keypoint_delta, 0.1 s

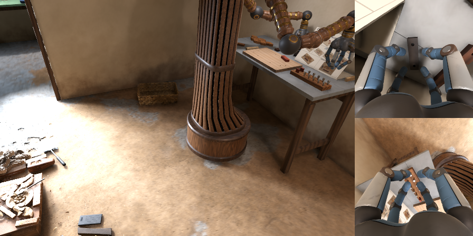R 986 602 1419, 0 100 0, -65 0 76, 32, tips 0 -26 179, 26 0 179, 0 26 179, -26 0 179. L 1100 758 2150, 0 100 -9, -99 -1 -11, 65, tips 0 43 179, 42 0 178, 0 -42 179, -43 0 179. Base. Camera 808, 1 58 81, 100 -1 0

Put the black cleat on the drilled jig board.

R500500500502500496497500503t500500500i500500500m500500500r499500500 L504507501508501497498499505t500500500i500500500m500501500r500500500 B500500500
